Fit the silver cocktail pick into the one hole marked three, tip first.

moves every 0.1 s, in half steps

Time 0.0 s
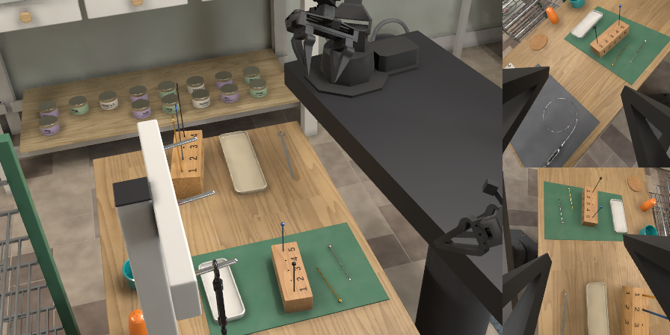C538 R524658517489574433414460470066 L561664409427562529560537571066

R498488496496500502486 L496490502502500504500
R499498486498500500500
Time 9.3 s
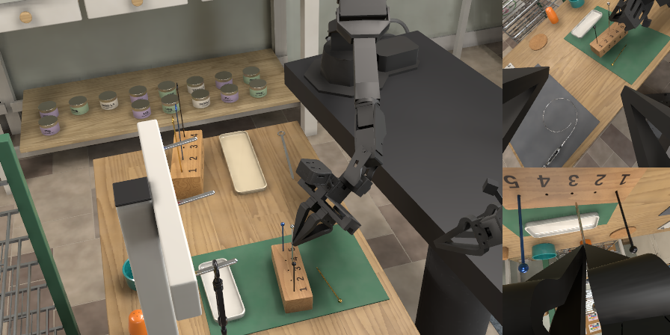C538 R503709456433568469539497408001 L561664409427562529560537571066

R486504491496502500500
hold
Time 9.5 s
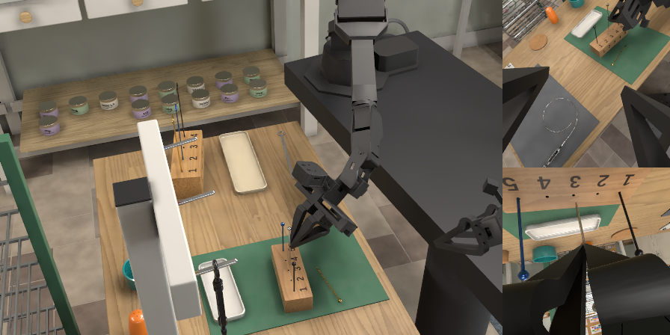C538 R502711457434568469539496408001 L561664409427562529560537571066

R492490490
hold
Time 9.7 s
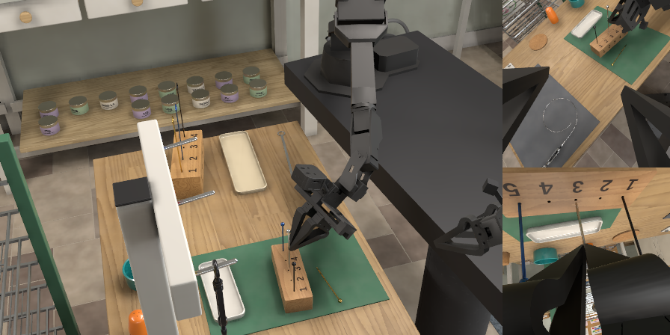C538 R502712457434568470539496408001 L561664409427562529560537571066

hold
R492484490
hold
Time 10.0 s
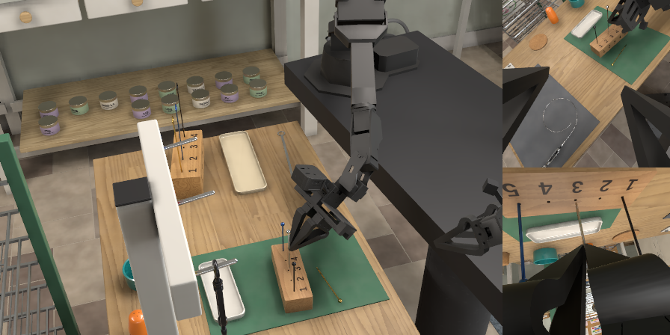C538 R502712457434568470539496408001 L561664409427562529560537571066

R490486490
hold
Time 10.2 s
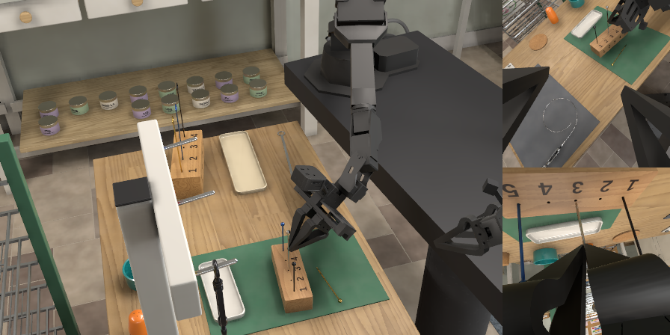C538 R501712457434568470538497408001 L561664409427562529560537571066

hold
hold
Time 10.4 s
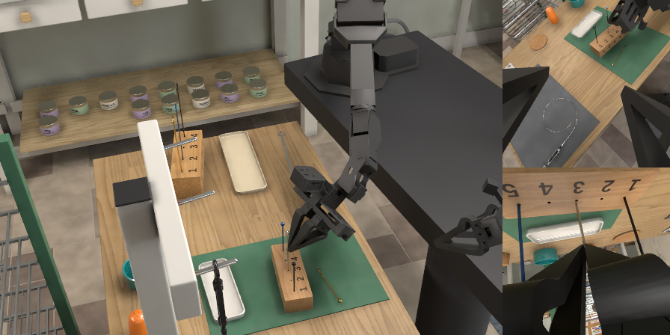C538 R501713457433568470538497408001 L561664409427562529560537571066

hold
R496482488
hold
R494482488
R494482488
hold
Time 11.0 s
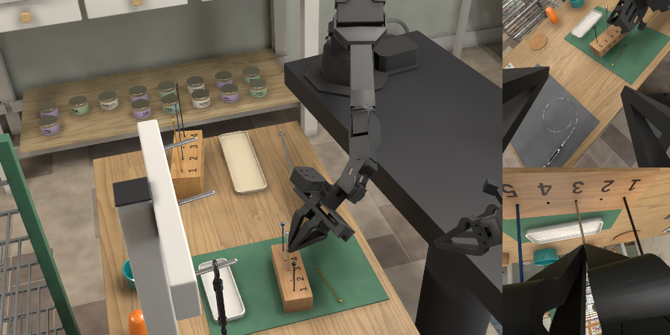C538 R501713456433568470538497408001 L561664409427562529560537571066

hold
R496484488
R498486488
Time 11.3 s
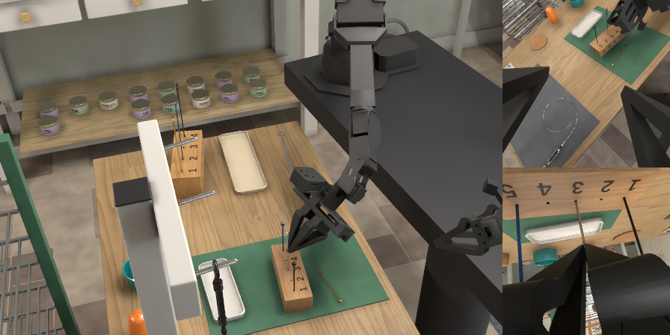C538 R501713456433568470538497408001 L561664409427562529560537571066

hold
R498486490
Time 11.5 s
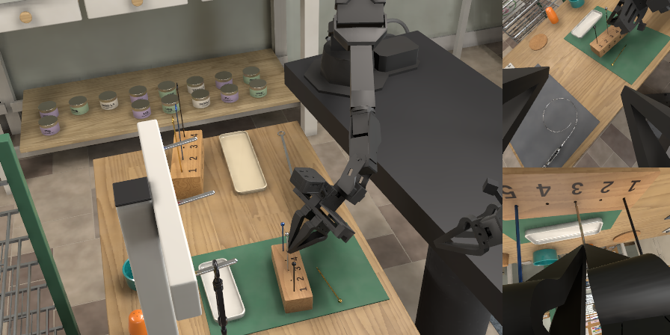C538 R501713456433568470538497408001 L561664409427562529560537571066

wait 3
R498488492
hold
R498490492
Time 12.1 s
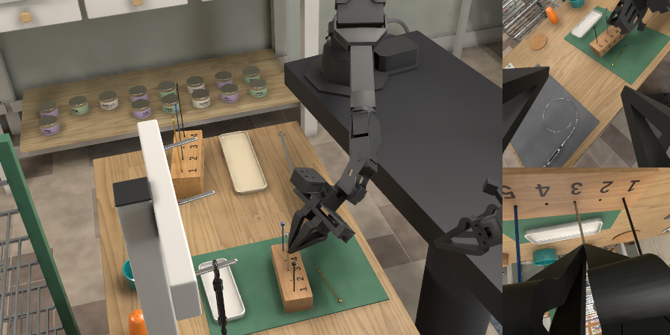C538 R501713456433568470538496408001 L561664409427562529560537571066

hold
hold
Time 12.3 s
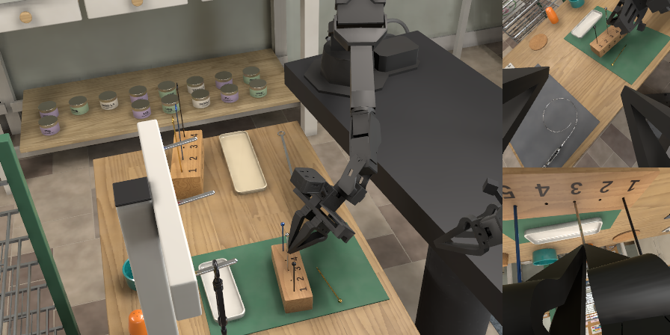C538 R501713456433568470538496408001 L561664409427562529560537571066

R496470488494500502500
R497452482490500502500
R497448482488500502500
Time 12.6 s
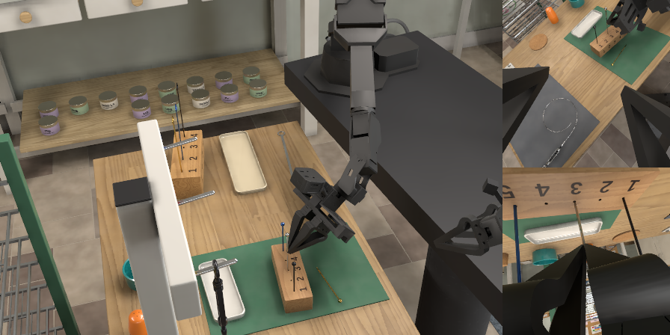C538 R501713456433568470538497408001 L561664409427562529560537571066

hold
R497448482
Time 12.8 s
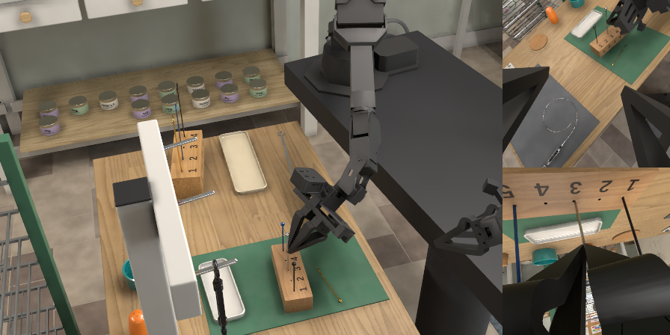C538 R501713456433568469538496408001 L561664409427562529560537571066

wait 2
R497446482
R497444480
hold
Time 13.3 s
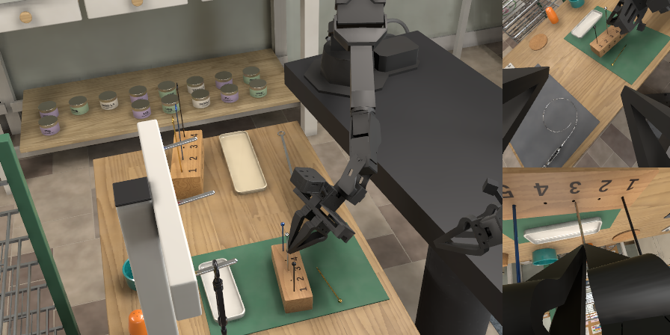C538 R501713456433568469538496408001 L561664409427562529560537571066

hold
R497444482
R497444480488500502500
hold
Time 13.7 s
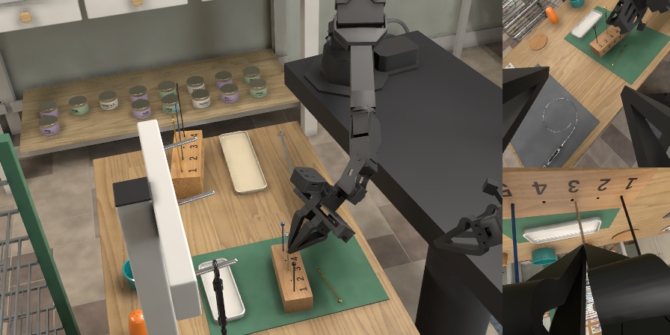C538 R501713456433568469538496408001 L561664409427562529560537571066

hold
R497444482
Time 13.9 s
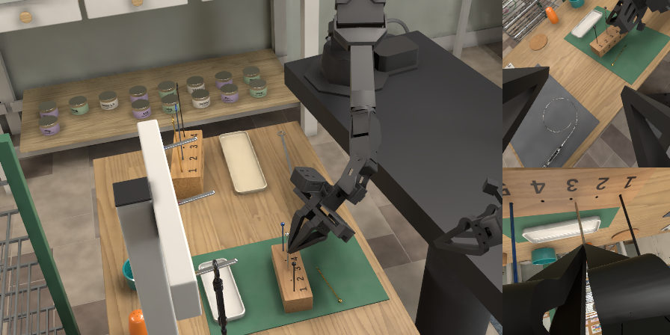C538 R501712455433568469538496408001 L561664409427562529560537571066

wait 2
R497446486
R496448488490500502500
R496450490
